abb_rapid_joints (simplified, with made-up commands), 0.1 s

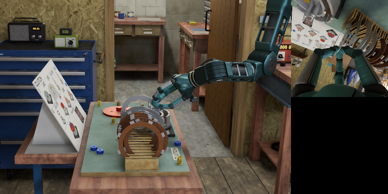R joints -42 15 83 -63 -88 -32, 561 204 162, 83 6 -55, -6 100 3, 0, tips 0 -10 153, 4 2 151, -3 2 150. Torso joints 836. Base. Camera 581 1654 597, 1 -96 -27, -100 -2 2
MoveAbsJ [-42.3,14.8,83.5,-63.1,-88.0,-32.1], v10, fine, tool0;
g_MoveTo 0.0;
Set_thumb [0.0,-9.8,152.6];
Set_index [3.8,2.2,150.7];
Set_middle [-3.5,2.0,150.0];
Set_torso [835.9];
Set_base [0.0,0.0,0.0];

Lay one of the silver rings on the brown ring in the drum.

MoveAbsJ [-39.1,12.2,96.1,-57.1,-91.2,-36.2], v600, fine, tool0;
g_MoveTo 41.4;
Set_thumb [0.0,22.6,128.9];
Set_index [-28.2,-15.8,117.7];
Set_middle [28.5,-16.0,117.9];
